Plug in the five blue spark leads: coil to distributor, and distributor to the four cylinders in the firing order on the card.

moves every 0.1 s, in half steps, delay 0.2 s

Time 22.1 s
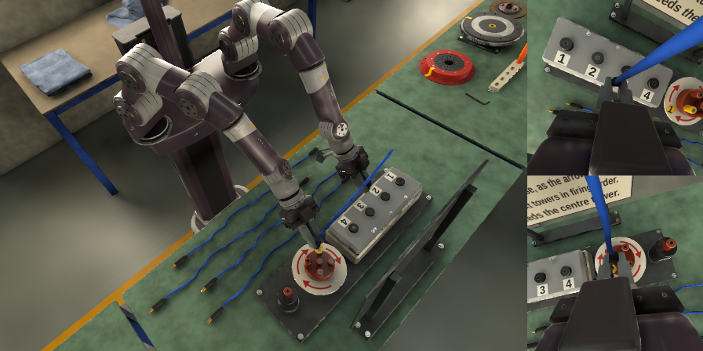C554 R523721346542570443421496438014e455628403 L563722392545584470443501418015e510618445

R515506483 L513508480495502496500
hold
hold
hold
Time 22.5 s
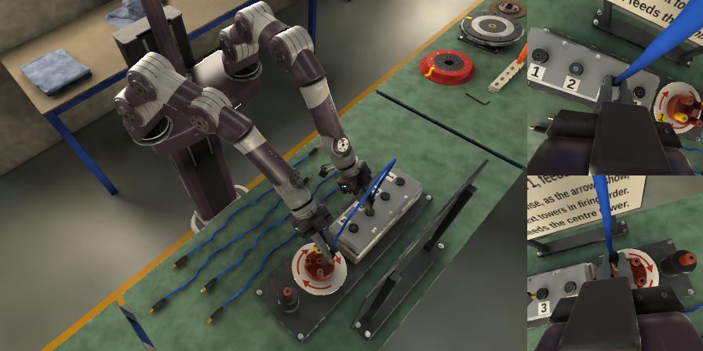C554 R530724341546566440421499438014e458638401 L564725383546582465440499420014e510626440

hold
L498500501
L498500501
R498498501
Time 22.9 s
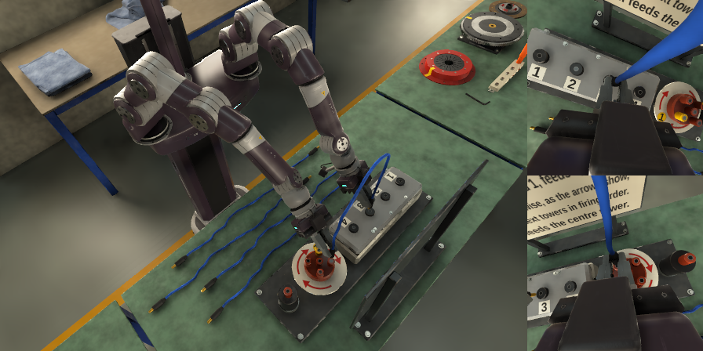C554 R530723342546566440421499438014e458638401 L564725383546582465440499420014e510626440

hold
hold
hold
hold
